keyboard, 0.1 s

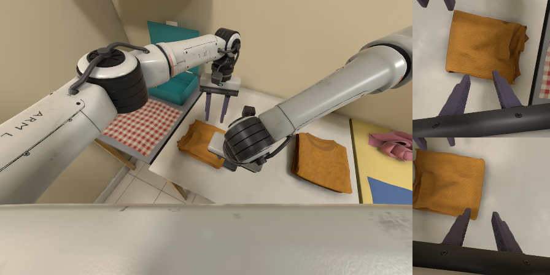R 75 438 192, 3 96 29, 90 10 -42, 46. L 34 430 371, -8 98 -20, -99 -6 14, 49. Base. Head 0 57. Camera 1322, 0 84 54, 100 0 0

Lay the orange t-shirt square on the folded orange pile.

L> d2 s4 e4 l1 x3
